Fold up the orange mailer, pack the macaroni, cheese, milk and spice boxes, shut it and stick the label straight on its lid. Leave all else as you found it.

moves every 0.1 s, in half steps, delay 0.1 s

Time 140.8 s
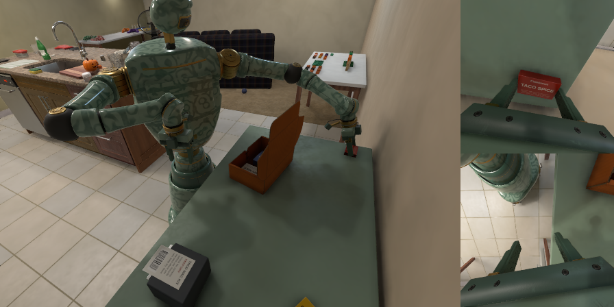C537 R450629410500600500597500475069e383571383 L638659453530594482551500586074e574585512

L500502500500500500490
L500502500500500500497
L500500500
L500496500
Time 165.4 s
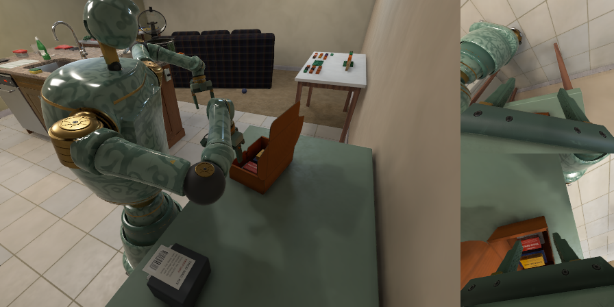C537 R498629414515598516424501565059e483583333 L464631532515594469590500543086e387557551

R500500500500500500497 B499528477
R500500500 B500532474
R500500500500500500497 B500536472
B499539469
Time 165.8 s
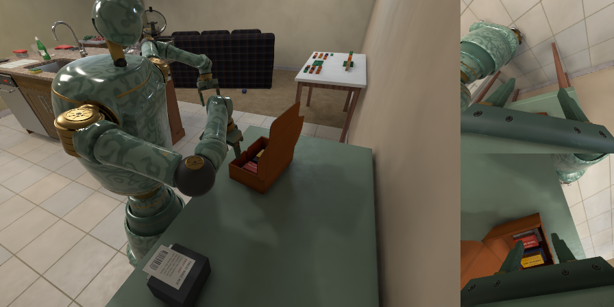C537 R499630420516598515430501571053e476583340 L475631541512594468594500535086e398557564

B499542466
B499545464
B499548462
B499550460
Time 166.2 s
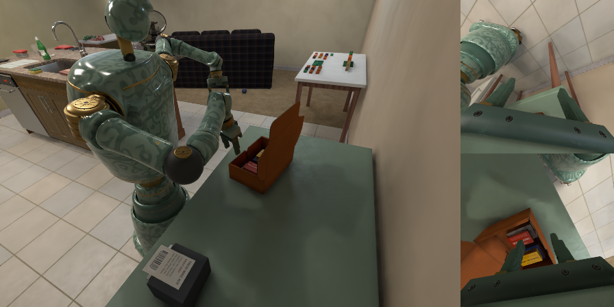C537 R499630427517598513437501578053e468583351 L487631550509594467596500526086e414557582

R500498502500500500497 B499551459
B499552459
B500553458
R500500500 B500553457
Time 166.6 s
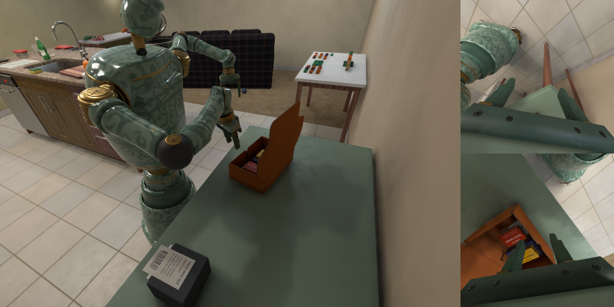C537 R500629436519598511447501585050e461583365 L504631560505594466599500514086e436557601

B499553457
B499553458
B499553458
B499552459
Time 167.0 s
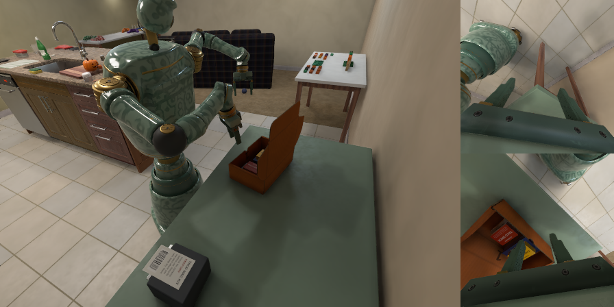C537 R503629445520598508458501591050e455583379 L522631567501594466600500501086e460557617

B499549460
B500547462
B500545464
B499543466
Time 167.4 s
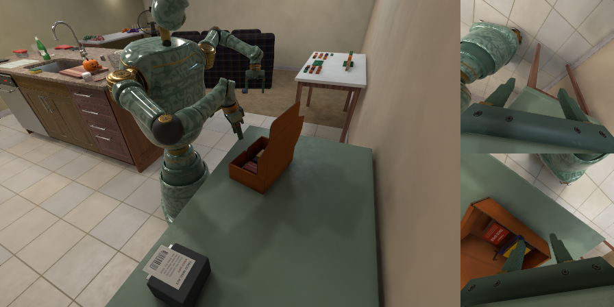C537 R507630454521598506470501596050e451583393 L542631572496594466599500489086e484557628

B499540468
B499536471
B499532474
B499529477
